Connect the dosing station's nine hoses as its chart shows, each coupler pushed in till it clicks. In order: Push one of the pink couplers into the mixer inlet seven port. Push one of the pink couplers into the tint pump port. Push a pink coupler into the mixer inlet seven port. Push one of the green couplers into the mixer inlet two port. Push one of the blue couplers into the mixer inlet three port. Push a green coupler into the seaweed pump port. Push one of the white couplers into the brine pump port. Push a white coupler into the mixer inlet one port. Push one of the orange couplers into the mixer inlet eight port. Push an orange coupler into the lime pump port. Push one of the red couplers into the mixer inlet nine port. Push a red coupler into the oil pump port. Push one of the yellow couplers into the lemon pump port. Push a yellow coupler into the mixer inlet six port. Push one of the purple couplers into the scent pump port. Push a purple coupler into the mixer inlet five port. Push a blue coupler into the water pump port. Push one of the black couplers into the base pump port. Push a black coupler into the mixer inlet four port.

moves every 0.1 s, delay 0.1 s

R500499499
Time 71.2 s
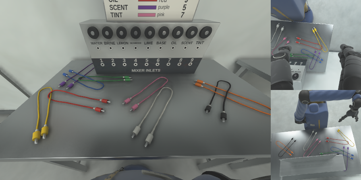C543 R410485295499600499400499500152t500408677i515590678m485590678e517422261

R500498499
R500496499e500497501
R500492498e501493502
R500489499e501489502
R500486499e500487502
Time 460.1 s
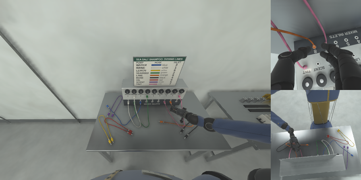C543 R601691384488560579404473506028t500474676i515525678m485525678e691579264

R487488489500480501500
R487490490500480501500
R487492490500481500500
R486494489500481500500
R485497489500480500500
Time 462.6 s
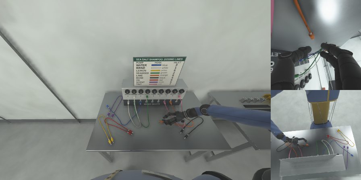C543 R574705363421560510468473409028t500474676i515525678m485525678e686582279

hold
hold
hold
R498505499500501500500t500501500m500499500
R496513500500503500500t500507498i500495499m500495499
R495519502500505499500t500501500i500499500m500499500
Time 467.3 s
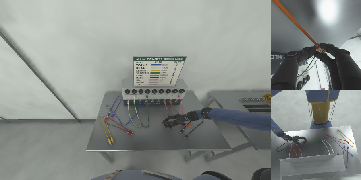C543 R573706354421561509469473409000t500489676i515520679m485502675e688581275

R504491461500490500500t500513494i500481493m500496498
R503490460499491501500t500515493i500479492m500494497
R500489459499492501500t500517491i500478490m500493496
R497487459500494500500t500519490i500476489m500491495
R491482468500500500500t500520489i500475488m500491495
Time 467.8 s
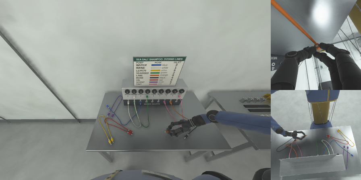C543 R575702333420560496484473405000t500490675i515519679m485501674e691575267

R485478479499508500500t500518491i500476490m500492497
R481478493499514499500t500516493i500478491m500494498
R480480505500517499500t500512495i500481492m500497499
R481482513500518500500t500509496i500483493m500499499
R483484516501518500500t500512494i500481492m500497498
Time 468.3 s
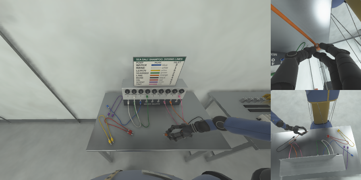C543 R568692326422561509468473409000t500490676i515519678m485500674e694570255

R485486517501519500500t500515493i500479491m500495497
R485486518500519500500t500518491i500477490m500493496
R486487519500519500500t500520490i500475489m500491496
R487488521501519499500t500521489i500474488m500491495
R488489522501519499500m500491495e498505510
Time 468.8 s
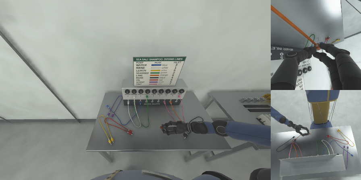C543 R560684336429562534440473425000t500490675i515519678m485500674e694570254

R489490523500519500500
R490490524500519500500
R491492524500519499500
R492492524500519499500
R492492525500519499500
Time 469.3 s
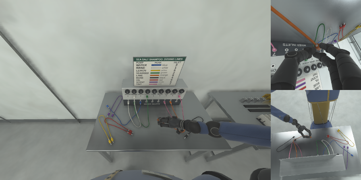C543 R555679351448563558416473453000t500490675i515519678m485500673e691577265

R492493527501519499500
R492493528501519499500e488517531
R492493529500519499500
R493493531500519499500
R494495534500519499500
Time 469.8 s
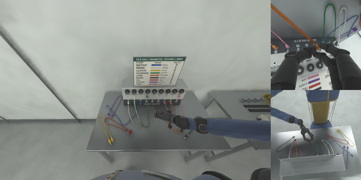C543 R553676365468563570406473481000t500490675i515519678m485500673e686585278

R495496537500518499500
R497498538500516499500
R498498538500514499500e479503538
R500499536500512499500
R501500533500510499500
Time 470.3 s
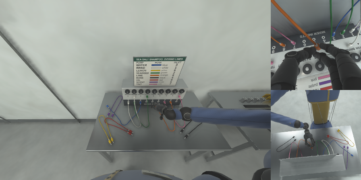C543 R553675387492564577404473512000t500490675i515519678m485500673e673592302

R502502529499508499500
R502501526499507500500
R502501520500505500500e489503512
R501500513500504499500t500520490i500473488
R499499506t500518491i500474488m500493496
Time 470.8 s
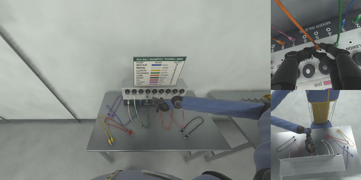C543 R555676401502564577407474524000t500490675i515519678m485500673e666596310

Rt500514494i500478490m500496498
Rt500509497i500481493m500499500
Rt500506498i500484494m500501501
R499498499
Rt500508497
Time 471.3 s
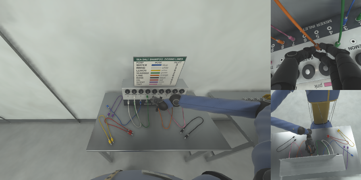C543 R555677402503564576407474526000t500489676i515519678m485501674e666596311

hold
hold
hold
hold
R498498500
R497498502500501500500
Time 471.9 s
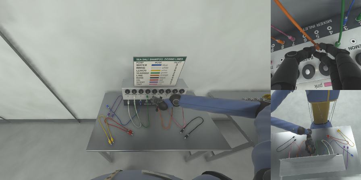C543 R555677402503564576407474526000t500488677i515519678m485501675e666596311

R496498503499502500500
R496498503499503499500
R496497504t500510496i500483493m500499499
R496498504500502500500
R497498503499503500500t500508497i500484494m500500499
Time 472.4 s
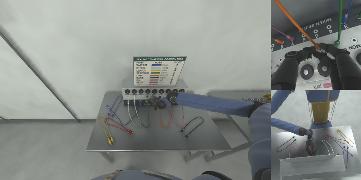C543 R554676404506565576408475529000t500489677i515519678m485501674e662600313

R496498503
R496498504500502499500t500511495i500482493m500498499
R498498505t500508496i500484493m500500501
R498498504i500485494
R498498504
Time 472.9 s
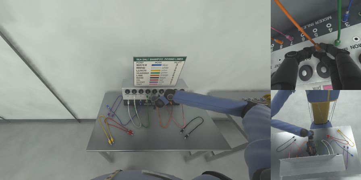C543 R553677407508565575409475532000t500488676i515518678m485501675e658604316

R498498503
R498498503
R498497503e502493502
R498497503
R499498504t500510496i500484493m500499499
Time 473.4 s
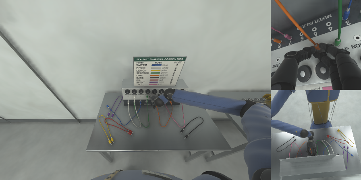C543 R553677409508565575409475532000t500488676i515518678m485501675e658603318

R499499504t500513495i500482493m500497498
R499498504t500516493i500481492m500495497
R499498503t500518492i500479491m500494497
R499498502500500500500t500520490i500477490m500492496
Rt500522488i500475488m500491495
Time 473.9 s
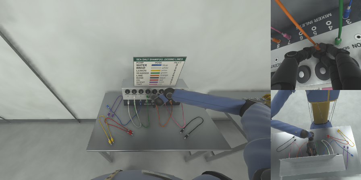C543 R553677411508566575408475532000t500489676i515518678m485500674e657603318

Rt500522489
hold
hold
Rt500512495i500485495m500495498
R499499500t500501500i500498500m500499500
Rt500499500i500501500m500501500
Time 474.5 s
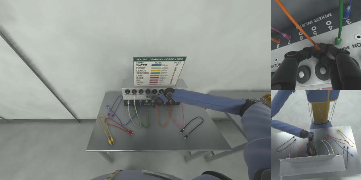C543 R553677411508566575408475532000t500489676i515518678m485499673e657603318

R500499499t500498500i500502500m500503500
R499499497501500500500t500497499i500504499m500504499
R498500495502498500500t500492500i500507500m500513502
R497500494503497500500t500490500i500508500m500516503
R497499494503497500500t500491500i500503500m500515504
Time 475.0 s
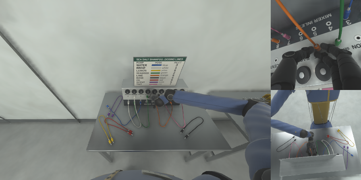C543 R553678410507564576408475530011t500482676i515524678m485507674e659601317

R497499494503497500500t500497500i500498500m500510503
R496500494503497501500i500495500m500506502
R497499496503497501500
R499499497i500497500
Rm500501500
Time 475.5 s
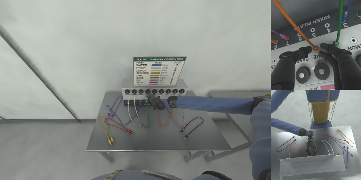C543 R552678408503560580407473524021t500477676i515522678m485520678e663594316

hold
Rt500504500i500495500m500495500
Rm500495500
Rt500504500i500495500
Rt500504500i500495500m500495500
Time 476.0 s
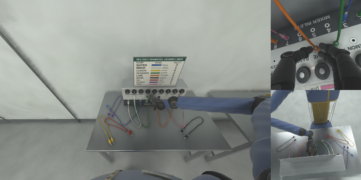C543 R552678408503560580407473524014t500480676i515518678m485517678e663593316

Rt500504500i500495500m500495500
Rt500504500i500495500m500495500
Rt500504500i500495500m500495500
Rt500499500i500495500m500495500
Ri500495500m500500499
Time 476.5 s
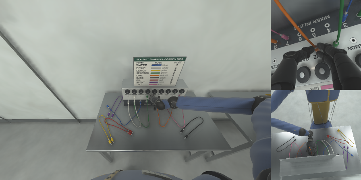C543 R552678408503560580407473524004t500484677i515510678m485512679e663593316

Rt500505498i500497499m500496498
hold
Rt500507498i500499498m500496499
R499499500
R499499502
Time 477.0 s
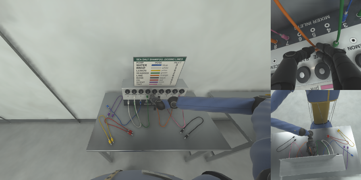C543 R552678408503560580407473524001t500486676i515509677m485511678e663593316

R499499504
R499499506t500504499
R499499507
R499499509
R498499510
